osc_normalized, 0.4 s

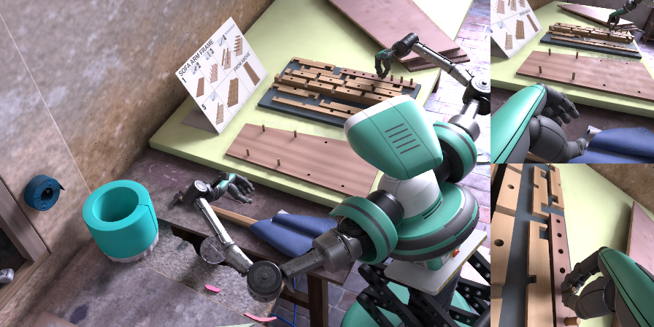R 612 -557 94, -1 0 -100, 98 -20 -1, 1, tips 15 38 124, 24 52 125, 6 56 125, -10 40 63, -21 39 57. L 499 295 172, -48 -46 -75, -70 71 1, 31, tips 15 -24 124, 22 -70 126, 4 -70 125, -13 -71 121, -27 -72 109. Base. Camera -406 944 1445, 57 -41 -71, -68 -73 -12

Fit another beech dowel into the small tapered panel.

[-0.009, 0.051, 0.309, 0.001, -0.001, 0.027, 1.00, 0.000, 0.000, 0.000, 0.000, 0.000, 0.000, 0.000, 0.000, 0.000, 0.000, 0.000, -0.013, -0.003, 0.008, -0.010, 0.000, 0.000, 0.000, 0.000, 0.000, 0.000, 0.34, 0.000, 0.000, 0.000, 0.000, 0.000, 0.000, 0.000, 0.000, 0.000, 0.000, 0.000, 0.000, 0.000, 0.000, 0.000, 0.000, 0.000, 0.000]
